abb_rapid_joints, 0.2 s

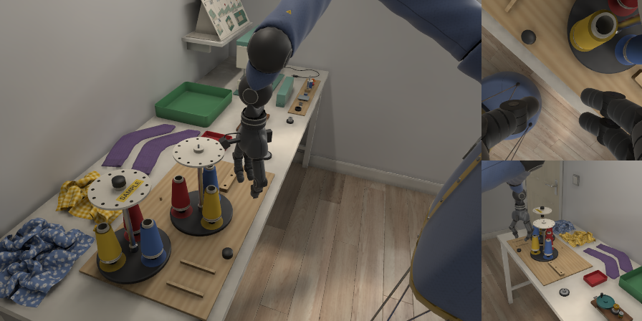R joints 116 10 -111 117 -64 15 -130, 589 94 934, -1 0 -100, 82 -57 -1, 46, tips 0 -37 177, 15 31 178, -15 32 178. Torso joints 627. Base. Camera 223 684 1503, 45 -67 -58, -81 -58 4
MoveAbsJ [115.5,10.5,-111.4,117.0,-64.2,15.3,-129.8], vmax, fine, tool0;
g_MoveTo 46.1;
Set_thumb [0.0,-37.4,176.5];
Set_index [15.2,30.7,177.6];
Set_middle [-15.2,31.5,177.8];
Set_torso [626.8];
Set_base [0.0,0.0,0.0];

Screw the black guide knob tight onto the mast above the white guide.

MoveAbsJ [113.7,7.7,-111.6,116.1,-63.6,13.6,-129.7], vmax, fine, tool0;
g_MoveTo 39.2;
Set_thumb [0.0,-30.5,175.5];
Set_index [15.2,27.2,176.5];
Set_middle [-15.2,27.9,176.8];
Set_base [0.0,0.1,0.0];
